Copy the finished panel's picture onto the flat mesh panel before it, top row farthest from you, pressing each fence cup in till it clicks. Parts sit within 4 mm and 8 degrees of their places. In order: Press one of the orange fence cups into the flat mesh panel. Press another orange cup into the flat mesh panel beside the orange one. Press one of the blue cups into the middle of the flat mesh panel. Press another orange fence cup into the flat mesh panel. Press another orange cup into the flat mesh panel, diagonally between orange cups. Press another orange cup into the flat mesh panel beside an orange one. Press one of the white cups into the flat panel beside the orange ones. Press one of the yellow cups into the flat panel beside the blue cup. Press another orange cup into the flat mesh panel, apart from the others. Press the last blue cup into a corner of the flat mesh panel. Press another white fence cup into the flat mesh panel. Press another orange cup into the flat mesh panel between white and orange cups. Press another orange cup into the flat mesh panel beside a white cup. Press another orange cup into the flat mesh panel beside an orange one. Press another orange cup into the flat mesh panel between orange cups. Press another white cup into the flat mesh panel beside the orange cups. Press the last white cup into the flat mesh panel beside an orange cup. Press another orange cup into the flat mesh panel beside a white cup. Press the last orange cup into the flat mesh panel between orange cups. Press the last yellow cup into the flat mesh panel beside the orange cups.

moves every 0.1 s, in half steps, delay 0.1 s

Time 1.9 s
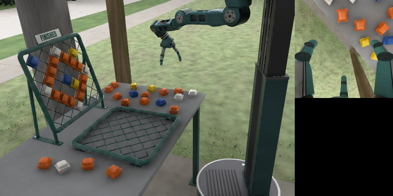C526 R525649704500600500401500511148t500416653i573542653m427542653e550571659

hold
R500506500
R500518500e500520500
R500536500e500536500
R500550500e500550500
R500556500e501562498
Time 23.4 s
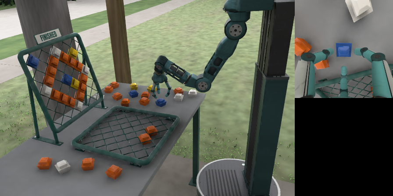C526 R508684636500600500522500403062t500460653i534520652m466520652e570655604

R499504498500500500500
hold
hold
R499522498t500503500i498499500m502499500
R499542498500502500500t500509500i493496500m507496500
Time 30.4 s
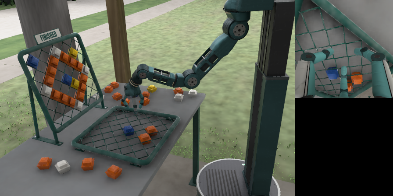C526 R470682593500600500593500464063t500460653i535520653m466520652e550642590

R523500602500516500500
R523500602502516499500
R523500602502514499500
R523500602500514500500
R523500602500514500500
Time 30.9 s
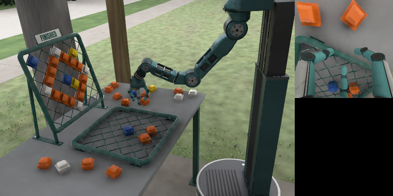C526 R477682622500600500587500451063t500460653i535520653m466520652e554645604

R521500596500514500500
R519500586502514499500
R514504569502512499500
R511508549502508499500
R507512525
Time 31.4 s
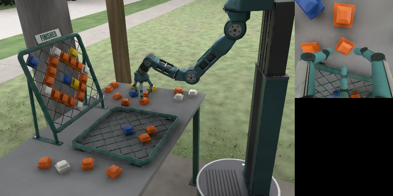C526 R481683642500600500581500442063t500460653i535520653m466520652e556645612

R502512508
R500510500500500500500
hold
hold
hold
R504522499t500506500i494497500m505497500
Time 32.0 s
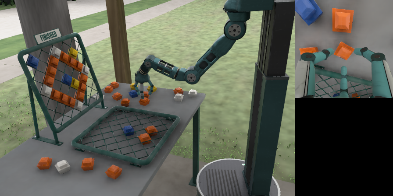C526 R482685643500600500581500441063t500460653i535520653m466520652e556645612

R505542497t500511500i490494500m510494500
R505544497t500512500i489493500m510494500
R501528498t500512500i489494500m510494500
R500512500t500504499i495497498m504497499
Rt500509496i486492493m513492494
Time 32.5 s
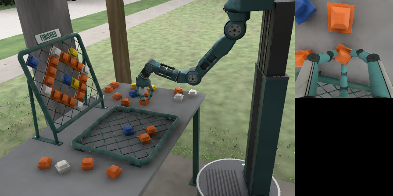C526 R482692643500600500581500441040t500473653i525514653m475515653e558647612

Rt500517491i477487486m523487487
R500502500t500520490i474485485m526485485
R502478499t500518491
R502450499500502500500
R499432496t500517492
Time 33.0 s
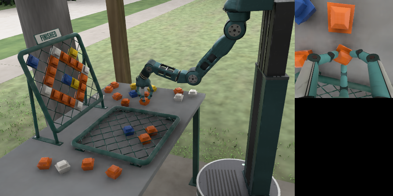C526 R483691643500600500581500441036t500475651i523513652m476514652e558647612

R499432490500502500500
R501450471500508500500
R501472448499514498500
R502490421499520498500
R501496404500524500500
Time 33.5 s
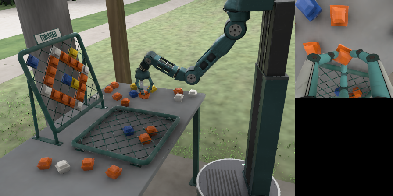C526 R483677635500600500576500435036t500475651i523513652m477514652e555645607

R503500396500528500500
R503500396500528500500
R501500396499528498500
R501500396499526498500
R501500396500526500500
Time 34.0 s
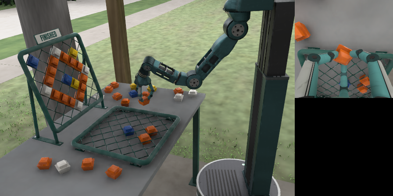C526 R483677611500600500560500420036t500475651i523513652m477514652e555646596

R502500398500528500500
R503500402500526500500
R501500411499524498500
R502506431498518499500
R501510450498512501500
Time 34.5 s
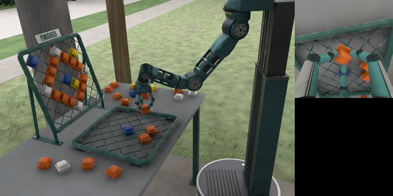C526 R484677585500600501540501408036t500475651i523513652m477514652e551642582

R502516475500506500500i474487486m526486485
R500516492i474487486m526487485
R500512500i474487486m526487485
Ri474487486m526487486
R500500500498500501500i474487486m526487486
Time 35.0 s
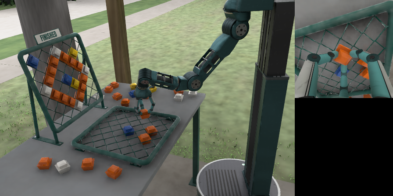C526 R484681578500600501534501406036t500475651i523513652m477514651e551641579

Ri474487486m526487486
Ri474487486m526487486
R501504502i474487486m526487486
R501522502i474487486m526487486
R499542502i474487486m526487486
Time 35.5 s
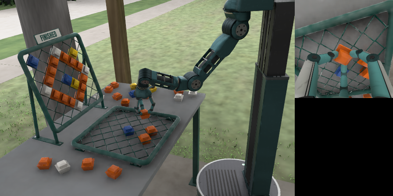C526 R484681578500600500534500406036t500475651i523513652m477514651e551641579

R499550502i474487486m526487486
R501550502i474487486m526487486
R502548499i474487486m526487486
R502544499i474487487m526487486
R500536500
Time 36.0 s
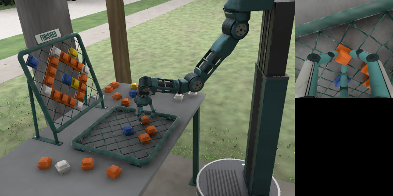C526 R484693579500600500534500406036t500475651i523513651m477513651e553643580

R500538500
R500518500
R500498500
R500494500501500498500
R502492499
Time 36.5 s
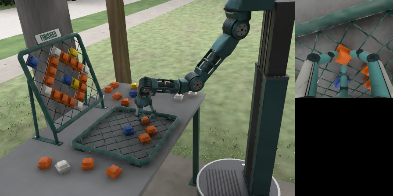C526 R484693579500600499534499406036t500475651i523513651m477513651e553643580

Ri474485486m524486487
R500494500
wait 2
R500496500t500514494i480489490m519489491
R500498500t500505498i493496497m507496497
R500492500t500499500i501500500m499500500
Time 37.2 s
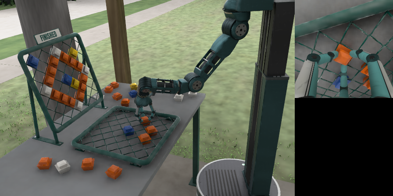C526 R484693579501600500534500406036t500475651i523513652m476514651e553643580

R500484500t500499500
R499462504t500498500i501501500m499501500
R500444515t500498500i501501500m499501500
R502454547t500493500i505503500m495503500
R501476581t500489501i509505500m492505500
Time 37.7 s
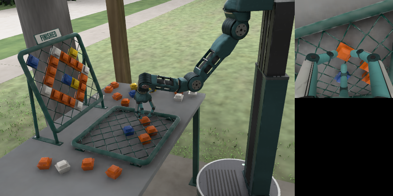C526 R484684581500600500534500406042t500472651i526515652m474515652e552642582

R499494606
R497498615t500494501m495503501
R500500618500502500500
R500502616
R500502616
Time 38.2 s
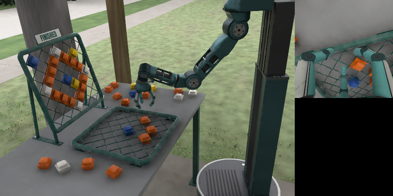C526 R483682606500600500534499406061t500461652i534519652m466520653e552644592

R498500616
R498498616
R500500616
R500500616
R500500616
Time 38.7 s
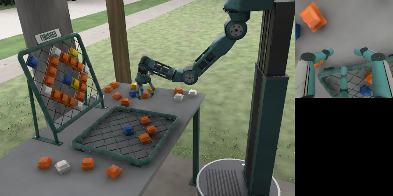C526 R483682636500600499533499406062t500461652i534520652m466520653e551642607

R498498608
R498500600
R498502579
R500506556
R499512529
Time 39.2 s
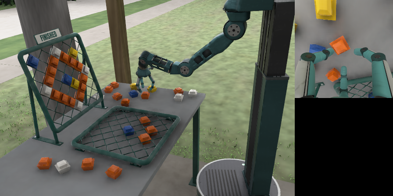C526 R483683663501600499533499406062t500461652i534520652m466520653e548635621

R501514510
R500510500
R499504498
hold
hold
